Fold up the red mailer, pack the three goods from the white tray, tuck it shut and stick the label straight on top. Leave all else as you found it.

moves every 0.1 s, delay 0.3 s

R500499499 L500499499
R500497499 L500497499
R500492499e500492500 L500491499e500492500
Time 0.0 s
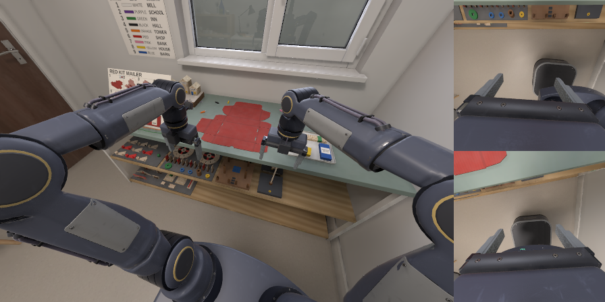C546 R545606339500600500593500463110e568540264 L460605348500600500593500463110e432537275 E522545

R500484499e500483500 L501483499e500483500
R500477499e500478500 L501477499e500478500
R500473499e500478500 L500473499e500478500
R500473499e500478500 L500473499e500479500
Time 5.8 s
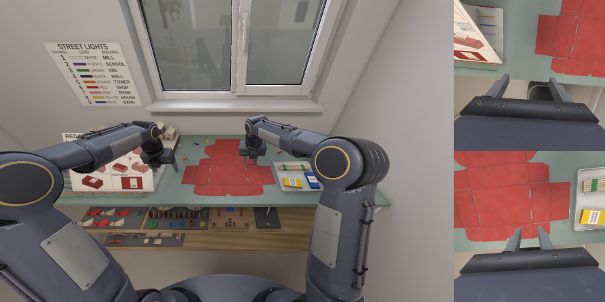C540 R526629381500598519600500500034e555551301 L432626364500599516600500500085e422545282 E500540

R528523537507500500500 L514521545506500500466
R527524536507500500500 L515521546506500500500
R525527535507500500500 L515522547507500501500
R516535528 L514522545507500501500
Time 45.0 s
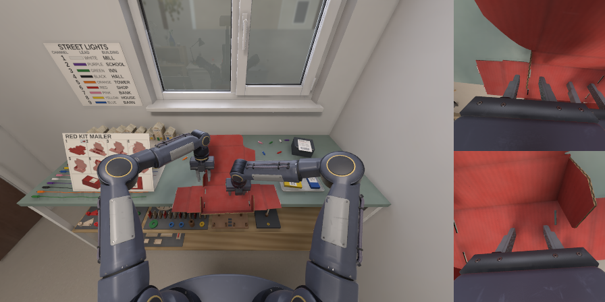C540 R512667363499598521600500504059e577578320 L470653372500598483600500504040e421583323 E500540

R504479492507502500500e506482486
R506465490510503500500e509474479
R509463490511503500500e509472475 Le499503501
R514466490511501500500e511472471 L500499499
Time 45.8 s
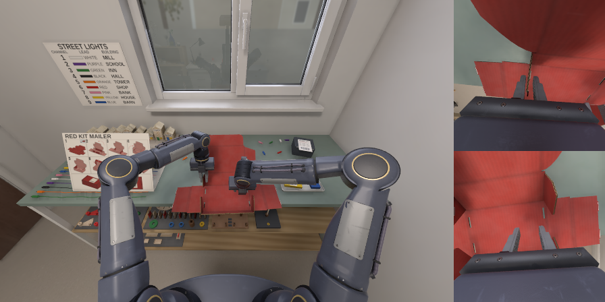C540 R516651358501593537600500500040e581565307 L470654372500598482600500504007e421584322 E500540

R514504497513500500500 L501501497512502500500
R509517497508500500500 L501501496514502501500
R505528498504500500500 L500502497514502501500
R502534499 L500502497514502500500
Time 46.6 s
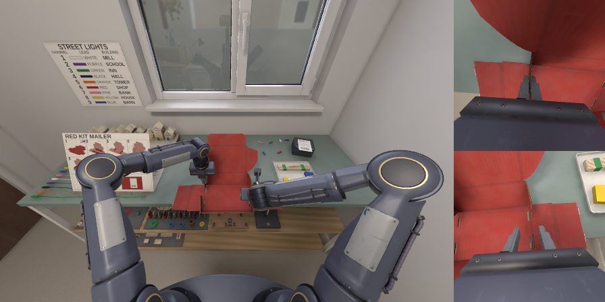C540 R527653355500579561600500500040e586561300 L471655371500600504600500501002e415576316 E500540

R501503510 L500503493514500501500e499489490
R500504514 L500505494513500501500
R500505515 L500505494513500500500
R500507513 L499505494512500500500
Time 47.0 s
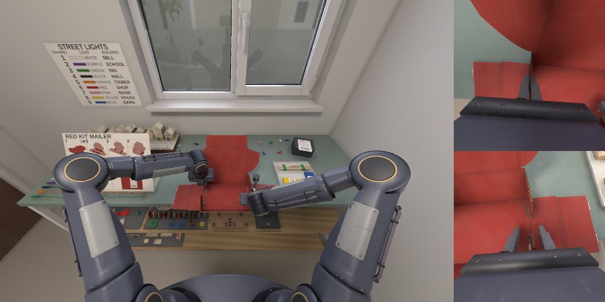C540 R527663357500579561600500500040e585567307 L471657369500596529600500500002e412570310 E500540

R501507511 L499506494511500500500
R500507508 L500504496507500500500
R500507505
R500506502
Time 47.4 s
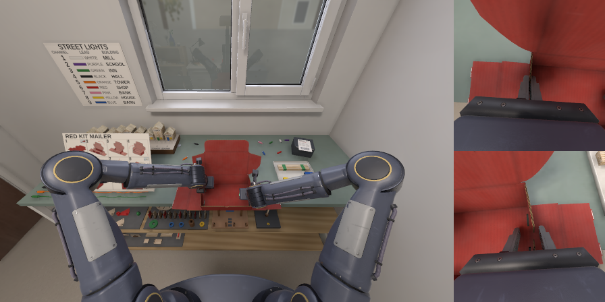C540 R527664362500580560600500500040e585569309 L471658367500588547600500500002e413566306 E500540

L500501499
hold
hold
R501504498503501500460
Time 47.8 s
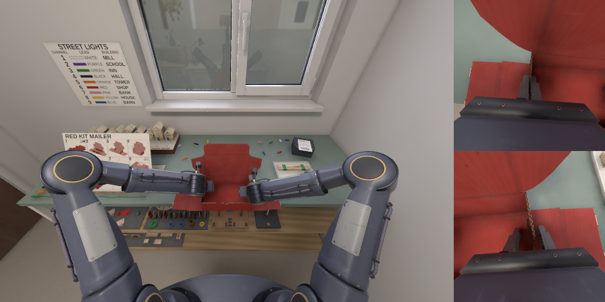C540 R527665366500580560600500500040e585570310 L471659366500583555600500500002e413565306 E500540

hold
hold
hold
hold
hold
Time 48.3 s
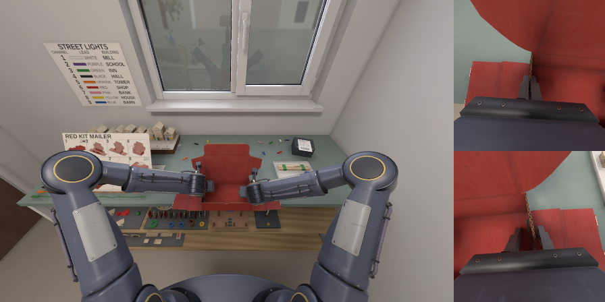C540 R527665366500580560600500500029e585570310 L471659366500583555600500500002e413565306 E500540

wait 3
R501504498502499500500
hold
hold
L500500499499500500540
L500499498499500500540
L500496497500500500540
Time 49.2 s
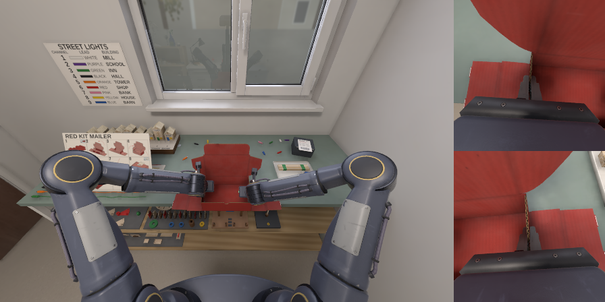C540 R527665366501580560600500499003e585570310 L471659366500584555600500500002e413565306 E500540

L500490494500500500540
R501504499 L500474487502500500540
L497461479505500500540
L486466471506500500539
L475480467506500500500
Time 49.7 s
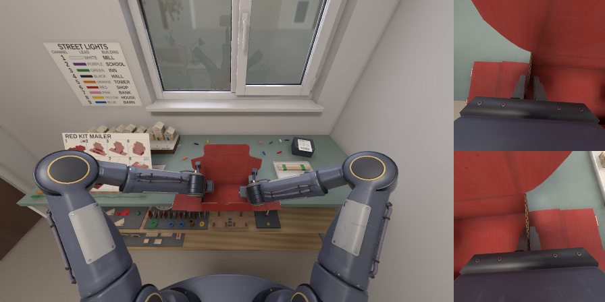C540 R527665366500580561600500500003e585570310 L471657364500583555600500500016e413564304 E500540

L466493465506500500500
L463501465505500500500
L461506466505500500500
L460510469505500500500e498491461
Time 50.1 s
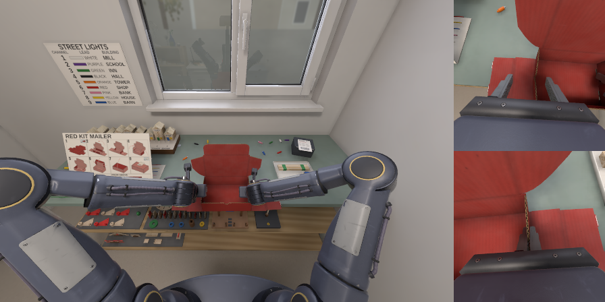C540 R527665366500580561600500500003e585570311 L465645353500579562600500500070e411552286 E500540

L461520479505500501500e480508486
L463529491506500501500e460527509
L467530498506500500500e452538514
L472525499505500500500e452542505
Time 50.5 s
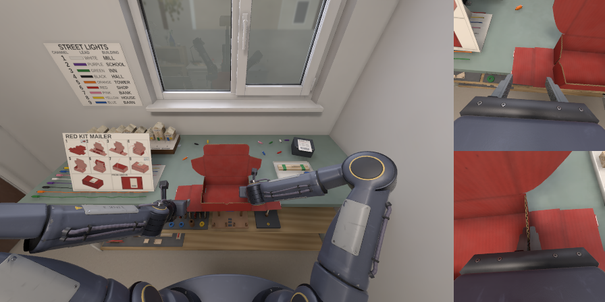C540 R527665366500580561600500500003e585570311 L446648338500573569600500500070e410545266 E500540

L476524499505500500500e444556493
L482525500504500500500e440574485
L489527500e445587481
L493528500501500501500e456596475
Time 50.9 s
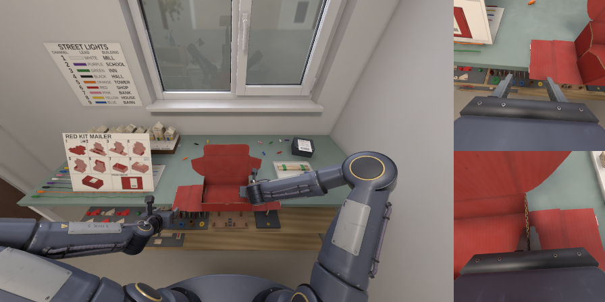C540 R527665366500580560600500500003e585570311 L434659337500568573600500500070e391559268 E500540

L496523505e473584479
L498511517501499500500
L501496521
L503482514
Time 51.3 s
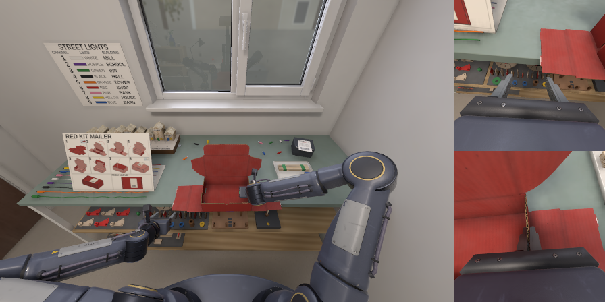C540 R527665366500580560600500500003e585570311 L428671337501565576600500499070e368595260 E500540

L505471504499500500500
L510463501498500500500
L517461500495500500500
L523461500493500500500
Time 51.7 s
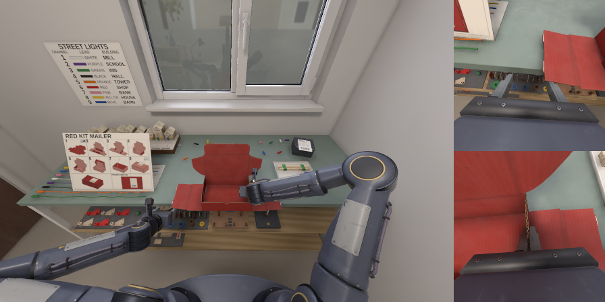C540 R527665366501580560600500499003e585570310 L428669344500565576600500500070e367602261 E500540

L529464500490500500500e540433511
L532469501488500500500e544440512
L535474504487500499500
L536479508485500499500
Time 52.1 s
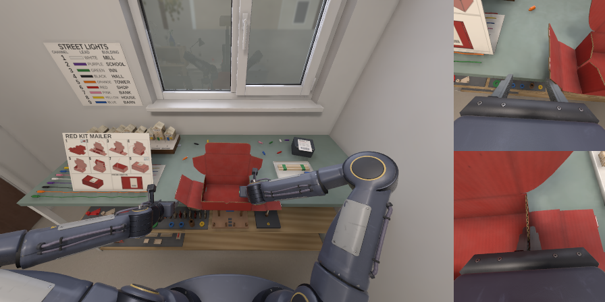C540 R527665366500580560600500499003e585570310 L435653344499571570600501500069e376578264 E500540

L534485511484500499500
L530490514483500500500
L526494516484500500500
L528498515486500500500e512518546
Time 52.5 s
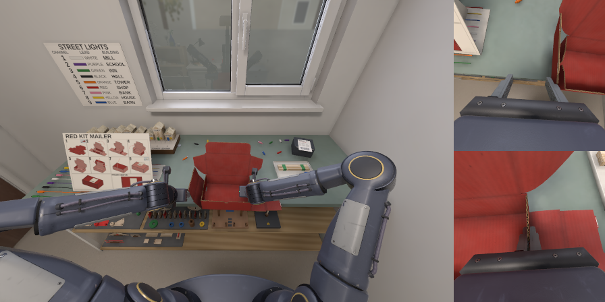C540 R527665366502580560600500497003e584570311 L449643346500584554600501500069e391560272 E500540

L528503510488499500500e515518543
L529507505489499499500e516516538
L529512503490499498500
L522515503492499499500
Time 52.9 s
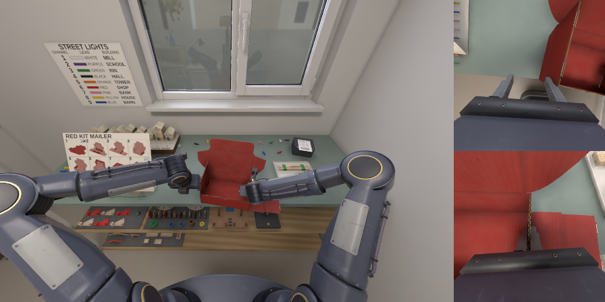C540 R529665366505580560600498495005e584570311 L460640352499594535600502499066e396565290 E500540

L515517501494499499500
L508517502496499499500
L504517503497499500500
L502518504498500500500
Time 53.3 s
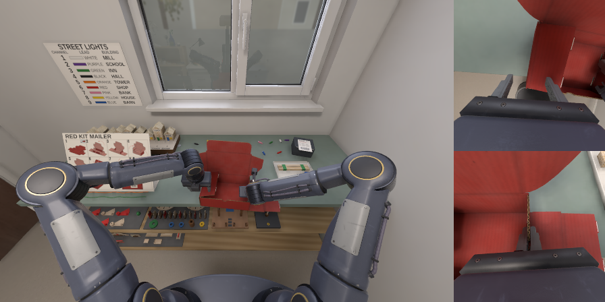C540 R527665366502580560600499498004e584570311 L469645352499597523600501499069e402571303 E500540

L501520505499500500500e501516512
L499523507
L498524509
L498521510
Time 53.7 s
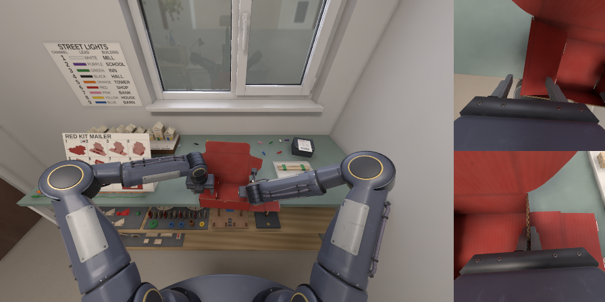C540 R527665366502580560600499498004e584570311 L472653354500598518600500499070e404576308 E500540

L498515509
L498510505
L499506501
L500502499
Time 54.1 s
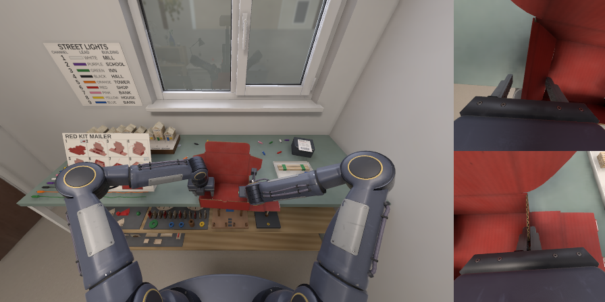C540 R527665366502580560600499498004e584570311 L471661357500599517600500500070e405582313 E500540

hold
hold
L500500499500500501460
L500500499500500501460
L500500500500500500460
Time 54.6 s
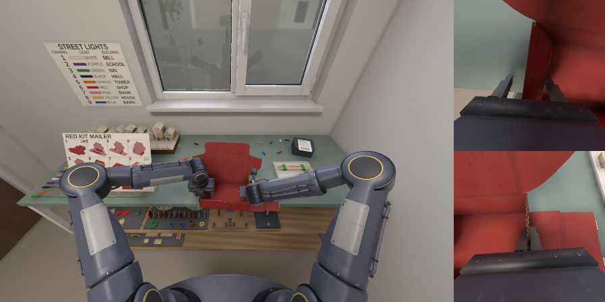C540 R527665366501580561600499499004e584570311 L471664359500598517600500500070e405583314 E500540

L500499500500500500460
L499499500500500500460
L498499500500500501466
R502504498
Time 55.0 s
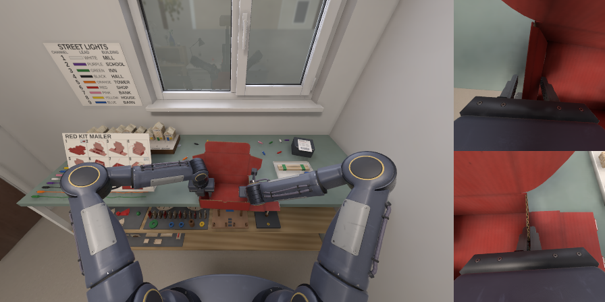C540 R527665366500579561600500499004e585570311 L471665359500599517600500500040e405583314 E500540

hold
L499501499
L501506499
L502511499
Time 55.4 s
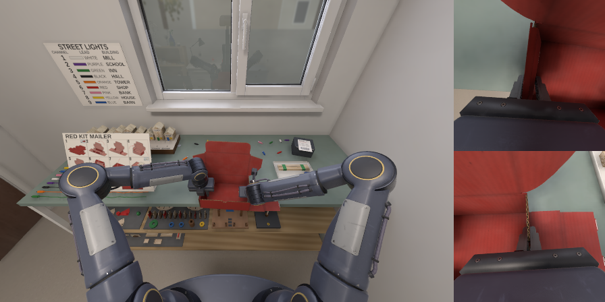C540 R527665366500580560600500499004e585570311 L471664359501598517600499499024e405583314 E500540

L503512500
L503516500e502511507
L503518500500498500500
L503518499
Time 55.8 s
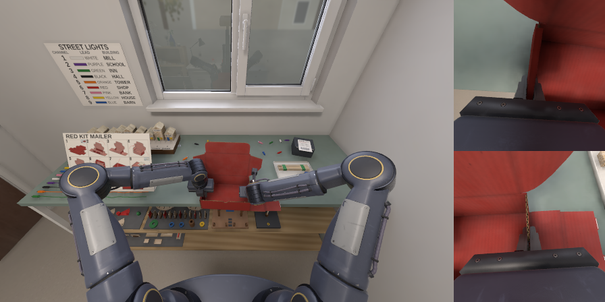C540 R527665366502580560600499498003e585570311 L470665359500598518600500498010e405584314 E500540

L503516499
hold
hold
R500502498502498500540 L503511499
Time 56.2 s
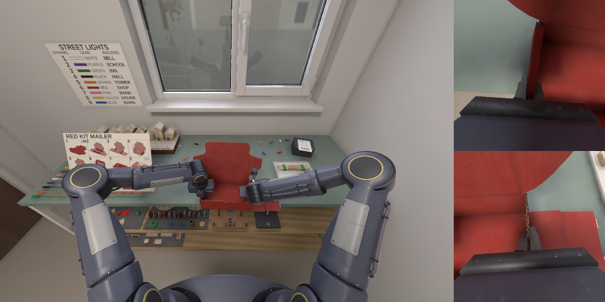C540 R527665366502580560600499498003e585570311 L470667360500598518600500498010e405585315 E500540

R500501497502498500540 L503509499
R500499495502499501540 L503508499
R500494493502499501540e505499496
R500477489502500500540
R501459487501502500529
R502452484500503500500
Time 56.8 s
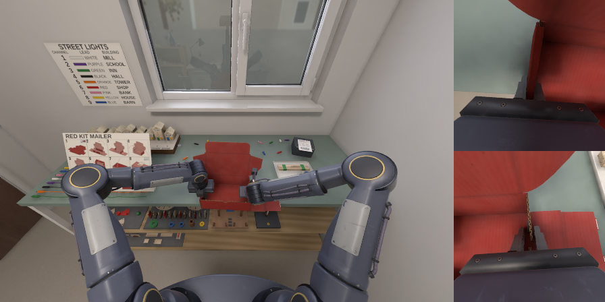C540 R527665366501580560600499499020e585570310 L470667359500598518600500498010e405585314 E500540

R507456481500503500500
R518474474502501500500
R529491467504500500500
R535502465505500500500
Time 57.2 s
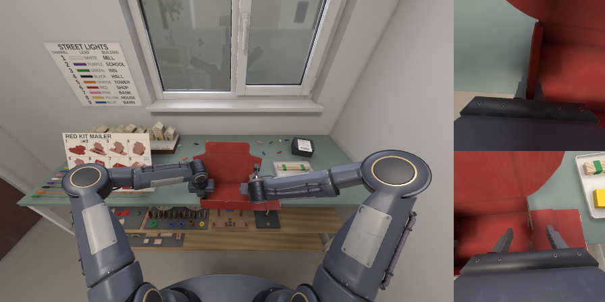C540 R527654361502580560600500497071e585560300 L471667359500598518600500499009e405585315 E500540

R536504464505501500500
R536508468505501499500
R537513472505500499500
R538523483505500500500e520510493
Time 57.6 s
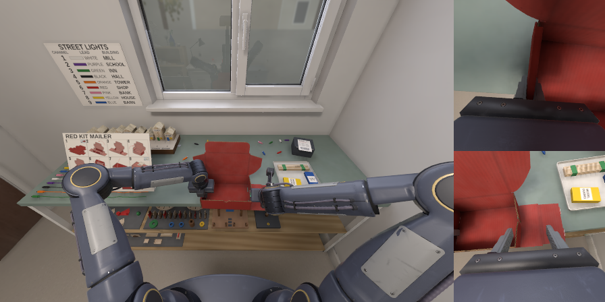C540 R536644349503577564600500495071e588549280 L471667359500598518600500499009e405585315 E500540

R535529493505500500500
R527526498505500500500
R519518499504500499500
R516515499504500499500
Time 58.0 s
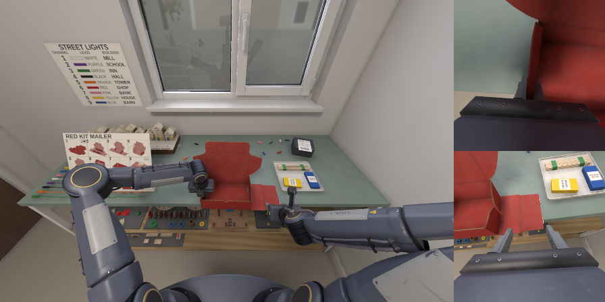C540 R554651336504571570600500495071e592547269 L471667360500598518600500499009e405585315 E500540

R514515499e538537497
R513517499502500500500e551556486
R510519500502500500500e554572482
R505520500e548584479
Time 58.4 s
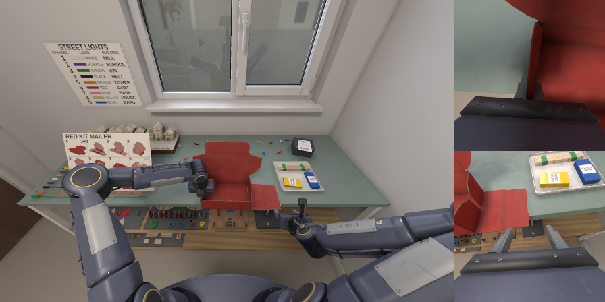C540 R563659335504567574600500495071e605559273 L471667359500598518600500499009e405585315 E500540

R504522499501500500500e539599470
R504519503e525592468
R503510515501500500500e509555489
R501498522
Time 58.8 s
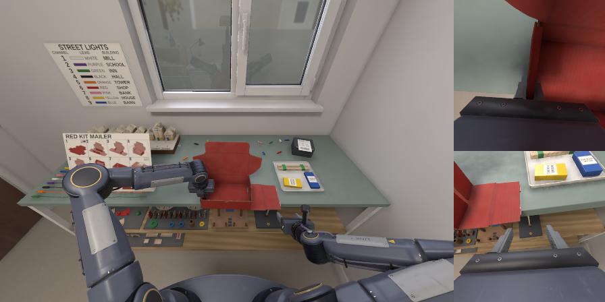C540 R568669335503565576600500495071e627588266 L470667359500598518600500499009e405585315 E500540

R498485516
R495474506
R491465502498500500500
R485461502496500500500
